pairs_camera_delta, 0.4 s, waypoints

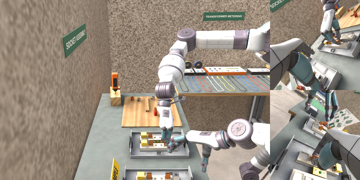R 156 253 1107, -1 93 36, -15 36 -92, 0, tips 18 47 152, 25 69 154, 9 56 79. L 212 272 899, -30 84 45, 80 47 -36, 119, tips 21 14 152, 30 -130 154, 6 -130 154. Base. Camera 1592, -1 -91 -41

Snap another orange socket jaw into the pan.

R: position x=-3 y=-2 z=-1 rotation rx=+0.0 ry=-0.2 rz=+0.2 thumb thumb_x=-1 thumb_y=-1 thumb_z=+0 index index_x=+0 index_y=+0 index_z=+0 middle middle_x=+0 middle_y=+0 middle_z=+1 | L: position x=+0 y=+1 z=+0 rotation rx=+0.0 ry=+0.0 rz=-0.1 index index_x=+0 index_y=+0 index_z=+0 middle middle_x=+0 middle_y=+0 middle_z=+0 | base forward=+0 left=+0 turn_left=+0.0
